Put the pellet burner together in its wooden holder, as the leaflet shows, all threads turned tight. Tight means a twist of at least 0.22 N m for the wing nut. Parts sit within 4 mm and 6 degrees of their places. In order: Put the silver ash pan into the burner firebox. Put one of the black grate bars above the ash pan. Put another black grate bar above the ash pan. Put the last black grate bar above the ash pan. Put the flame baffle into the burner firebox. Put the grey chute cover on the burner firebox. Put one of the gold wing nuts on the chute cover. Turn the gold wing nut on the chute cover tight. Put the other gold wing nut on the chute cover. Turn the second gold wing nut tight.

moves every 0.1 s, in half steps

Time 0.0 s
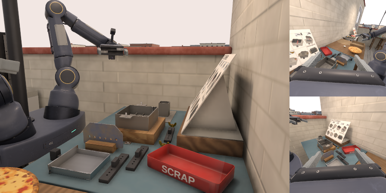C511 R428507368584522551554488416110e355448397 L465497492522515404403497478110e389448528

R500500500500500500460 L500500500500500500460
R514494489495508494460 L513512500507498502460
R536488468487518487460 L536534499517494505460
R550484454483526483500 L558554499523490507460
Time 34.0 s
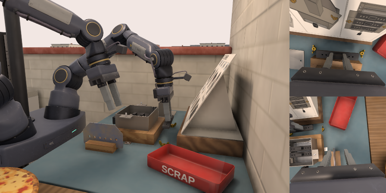C511 R478539407533594491471501404042e394452379 L523560446513599496476500403030e473477509

L454400514
L440410518500502500500
L428416520500504500500
L415428522
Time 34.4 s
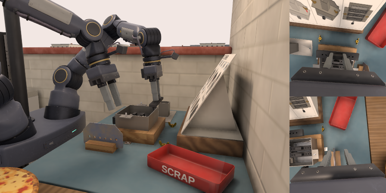C511 R478539407533594491471501404042e394452379 L512541449514599496474500404030e463466516

L408444526500502500500
L400466529
L402492528500502500500
L414526524
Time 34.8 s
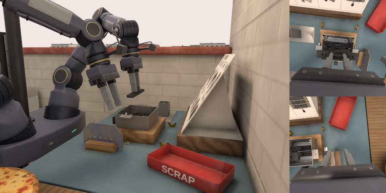C511 R478539407533594491471501404042e394453379 L490535455514599496472500404030e448457524

L434550517500502503500
L462556510
L481550505500502500500
L493528501
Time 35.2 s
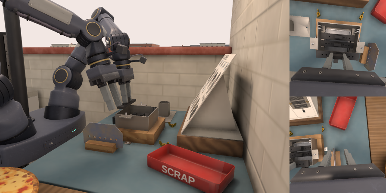C511 R478539407533594491471501404042e394453379 L483545457513599495471499404030e447456526

L497506500
hold
hold
L500508503502500509500
L502518506505500516500
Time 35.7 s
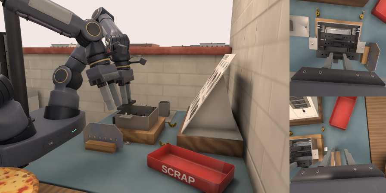C511 R478539407533594491471501404042e394453379 L483547457511599496471499404030e448457525

L501534504506500521500
L497542503506500521500
L496542501505500516500
L500536500503500510500
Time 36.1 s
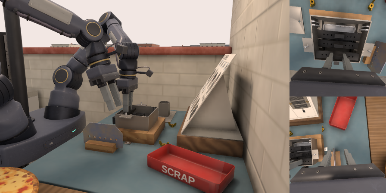C511 R478539407533594491471501404042e394453379 L483556457497600501471500404030e457462522

L503522500
L503508500499500498500
L500500500496500488500
L497502500494500479500
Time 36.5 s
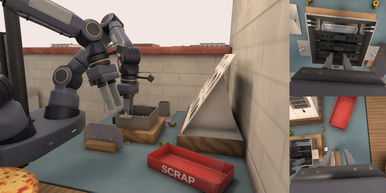C511 R478539407533594491471501404042e394452379 L483559457498600500471499404030e459463521

L496504501493500475500
L496504501492500478500
L496500501494500487500
hold
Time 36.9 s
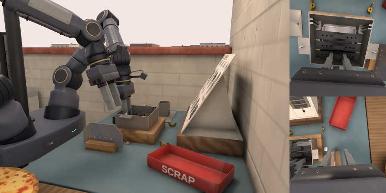C511 R478539407533594491471501404042e394453379 L483560457513599495471499404030e454460522

L497498500500500500500
hold
L497500500500500500512
hold
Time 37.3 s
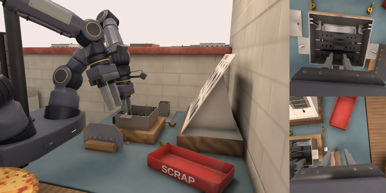C511 R478539407533594491471501404042e394453379 L483560457513599496471500404030e454460522

hold
hold
hold
hold
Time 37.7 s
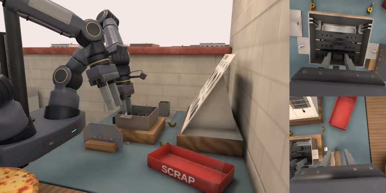C511 R478539407533594491471501404042e394453379 L483560457513599495471499404042e454460522

R494500502498500501485 L498494501
R474502516 L498470501
R451508535500500500500 L502442506
R429514550 L513426526499500496500
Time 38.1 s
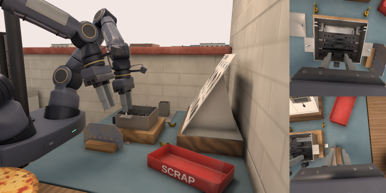C511 R471540411533594490471500404027e392452380 L483552458513599495471499404042e450458524

R423524555 L529428549497500490532
R448534540 L543448576497502487500
R475540523 L555470590497502487500
R492528509 L560486596496502485500
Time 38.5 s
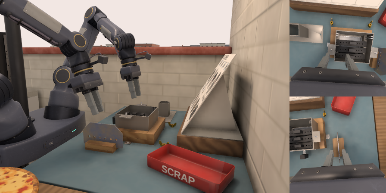C511 R462546418533594490471500404027e391450382 L492543472521598493470500405051e437454533

L561494597496500485500
L558498597496500485500
L561504597496502485500
L558512594496502485500
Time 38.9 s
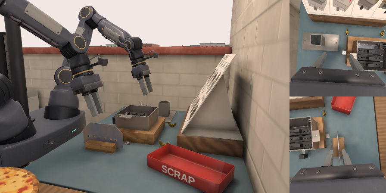C511 R462548419533594490471500404027e391451382 L506543495532594489469499405074e429452538

L559518591496500485500
L559528589496500485500
L556538575496502485500
L542544546497502487500
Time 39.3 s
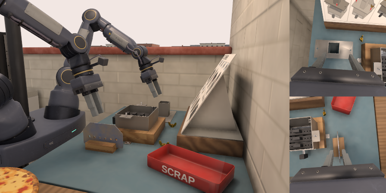C511 R462548419533594490471500404027e391451382 L519551512541590485468499405074e431455542

L528544519498500491500
L513528503
L502508499500500497500
hold
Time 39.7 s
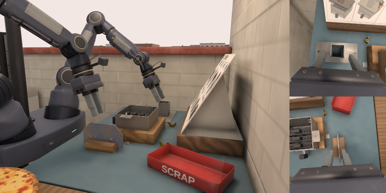C511 R462548419533594490471500404027e391451382 L521556513544589485468500405074e436458544

hold
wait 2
R499500498
R497500497
hold
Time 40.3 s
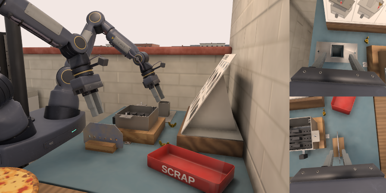C511 R462548418533594490471500404027e391451382 L521556513544589485468500405074e436457544

hold
hold
R503524495
R510546490
R514554491e552518491
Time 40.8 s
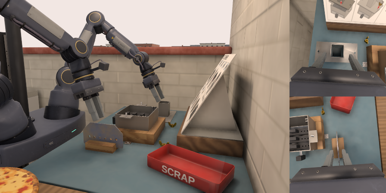C511 R463553417533594490471500404027e395452382 L521556513544589485468500405074e436457544

R513544494500500500473
R509534495
R507524497
R502514499
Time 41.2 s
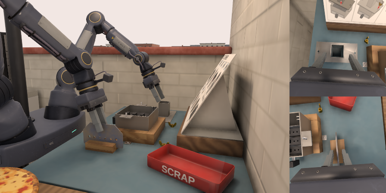C511 R466561416533594490471500404027e403455381 L521556513544589485468500405074e436457544

hold
hold
hold
hold
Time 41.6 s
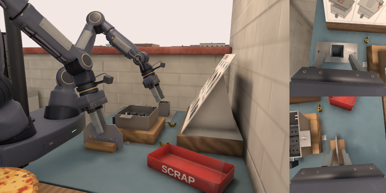C511 R466561416533594490471500404023e404455381 L521556513544589485468500405074e436457544

hold
hold
hold
R499478498
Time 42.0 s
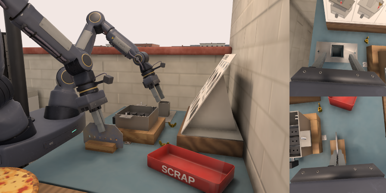C511 R466561416533594490471500404003e404455381 L521556513544589485468500405074e436458544

R500456500500498500500
R501442502499486498500
R504438505499472498500
R506438508500464500500
